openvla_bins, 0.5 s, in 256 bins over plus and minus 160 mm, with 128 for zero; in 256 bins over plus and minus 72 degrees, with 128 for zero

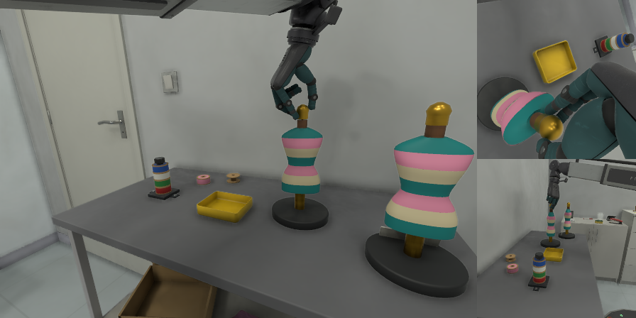R 145 -115 506, 47 79 38, -88 44 18, 26, tips 15 23 122, 24 65 123, 6 64 124, -8 31 78, -18 32 70. Base. Camera 1094, -4 -97 -25

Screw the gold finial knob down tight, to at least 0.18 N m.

130 127 131 133 231 155 20 130 147 122 127 118 125 127 123 125 128 127 123 130 126 122 128 128 128
